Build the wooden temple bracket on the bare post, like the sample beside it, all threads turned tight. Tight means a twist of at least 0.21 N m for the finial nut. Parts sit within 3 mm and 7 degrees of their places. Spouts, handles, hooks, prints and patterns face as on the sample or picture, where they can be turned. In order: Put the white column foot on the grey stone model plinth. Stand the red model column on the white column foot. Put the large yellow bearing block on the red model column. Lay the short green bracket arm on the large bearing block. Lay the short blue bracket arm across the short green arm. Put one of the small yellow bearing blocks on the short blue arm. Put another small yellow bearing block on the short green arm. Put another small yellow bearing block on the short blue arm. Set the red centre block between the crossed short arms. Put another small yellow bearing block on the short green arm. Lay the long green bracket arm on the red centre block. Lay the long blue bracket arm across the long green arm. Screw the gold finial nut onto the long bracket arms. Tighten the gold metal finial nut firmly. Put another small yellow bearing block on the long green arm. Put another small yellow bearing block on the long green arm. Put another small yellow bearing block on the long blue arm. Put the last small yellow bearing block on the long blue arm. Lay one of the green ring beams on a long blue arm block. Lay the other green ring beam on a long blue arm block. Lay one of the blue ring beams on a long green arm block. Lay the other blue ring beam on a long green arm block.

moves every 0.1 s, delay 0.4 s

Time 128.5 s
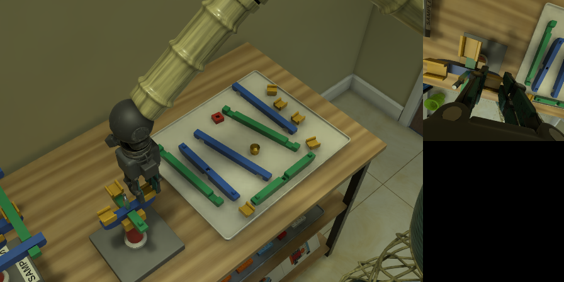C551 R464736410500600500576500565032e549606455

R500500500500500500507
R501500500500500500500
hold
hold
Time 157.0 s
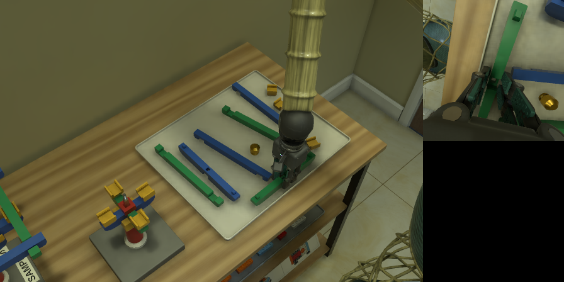C551 R554781449500600500433500574027e567617506

R500499499
hold
hold
hold
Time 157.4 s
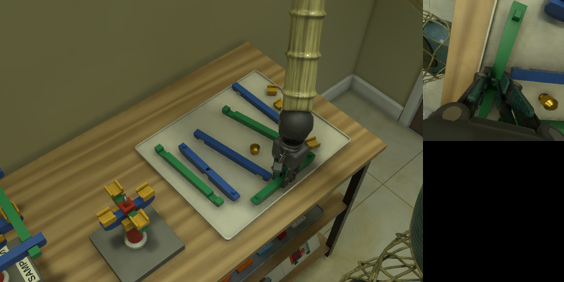C551 R554781450500600500433500574020e567617506

R500490499
R498479498500499500500
R490470494500496500500
R480467490500491500500e506465476
R469469484500486500500e503472477
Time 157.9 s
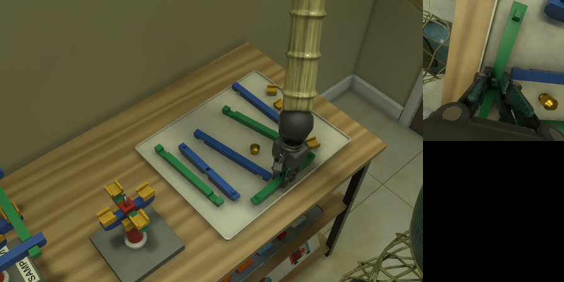C551 R554781449500600500433500574020e567617506

R461473481500483500500e501484485
R458474479500482500500e501494495
R457474479500481500500
R457474479499481500500
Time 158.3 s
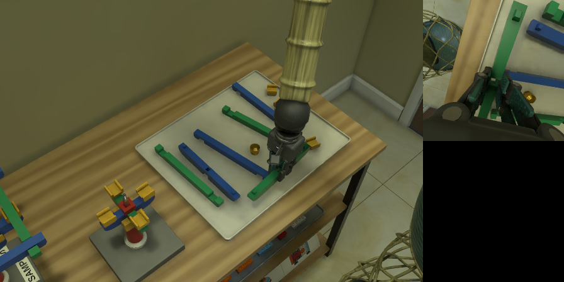C551 R550770447500600500428499569020e570605499

R456474478499481500500
R456474478500480500500e495509502
R457474478500480501500e492511500
R457474479500481501500e491510498
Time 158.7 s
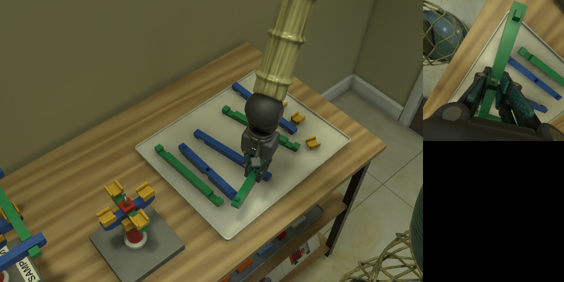C551 R530757437500600501411500545020e570601495

R457474479500481501500e489510494
R457475478500481500500
R457474478500481501500
R457474478500481501500
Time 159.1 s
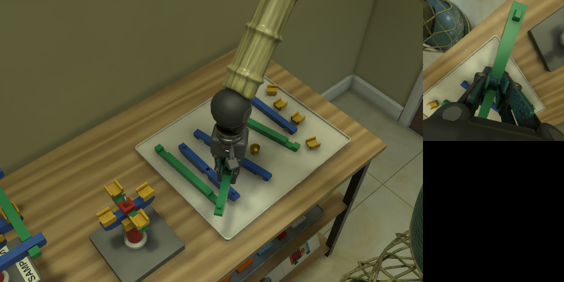C551 R511745428500600500401500517020e568605496

R457474478500481501500e484513487
R456474479500481501500
R457476479500481500500
R458475479500481500500
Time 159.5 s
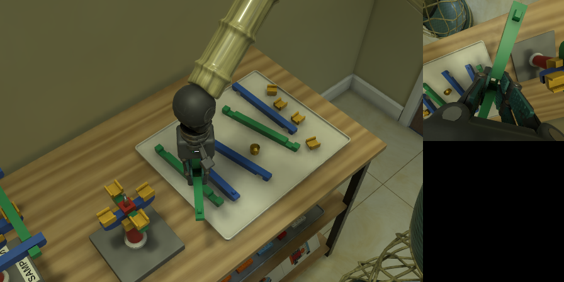C551 R494735420500600500400500492020e562609492

R461476479500482501500
R465478482500484501500
R470483485500486501500e487512483
R476488488500489501500
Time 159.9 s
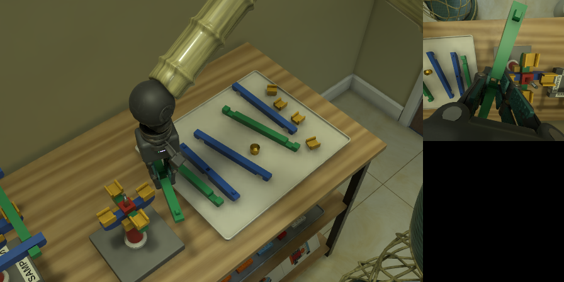C551 R473723409501600500408501460020e554614485

R482494491500492501500
R489504494500495501500
R495512497
R498514500
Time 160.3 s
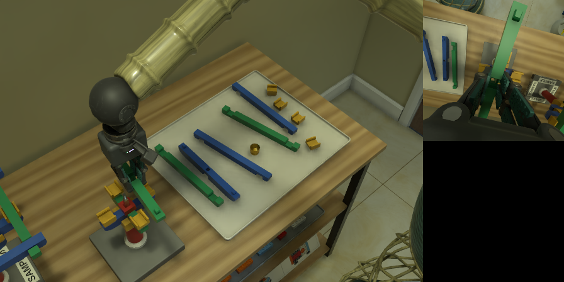C551 R458714402500600500420500440020e548619475

R499511500
R500506500
R501503500
hold
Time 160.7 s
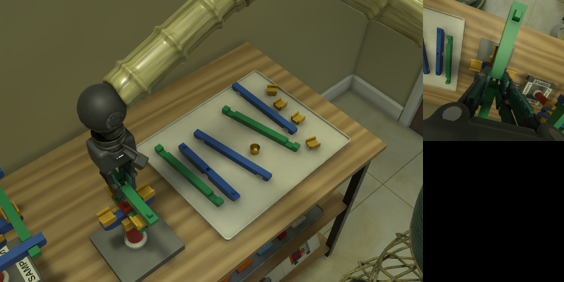C551 R454716399500600500424500435020e545623471

hold
hold
hold
hold
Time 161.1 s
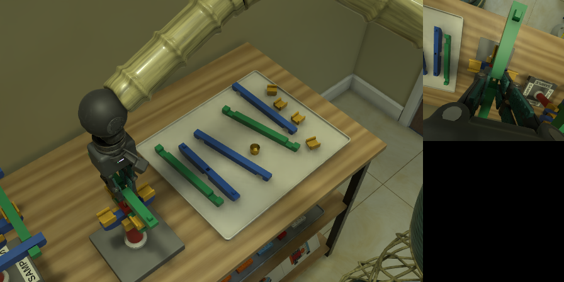C551 R454720400500600500424500435020e544624471

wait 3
R500501499
R500503499
R501504499500499499500
R501504500
R501504500
R500504500
